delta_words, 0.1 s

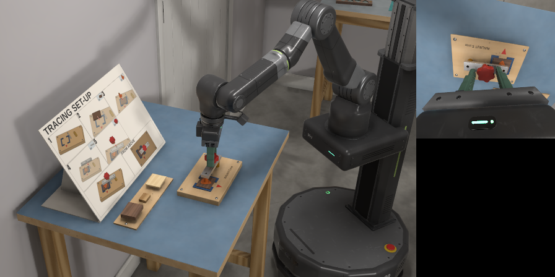R 14 949 1341, -1 100 0, -14 -1 -99, 47. Base. Camera 1030, 0 55 84, 100 0 0

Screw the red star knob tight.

R right 0 ccw 3 close 20 B500500500
